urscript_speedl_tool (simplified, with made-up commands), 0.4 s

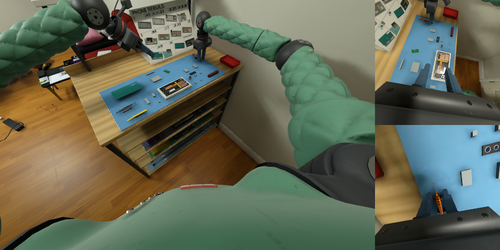R 97 474 870, 3 100 -4, -79 0 -62, 27. L -168 277 564, 53 74 41, 62 0 -79, 37. Base. Camera 504, 0 83 55, 100 0 0

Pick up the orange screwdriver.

right: speedl(in_tool([0.000, 0.000, 0.000, 0.00, 0.00, 0.00]), a=5)
right: rq_move(254)
left: speedl(in_tool([0.000, 0.000, 0.000, 0.00, 0.00, 0.00]), a=5)
left: rq_move(169)
set_base([0.000, 0.000, 0.000])
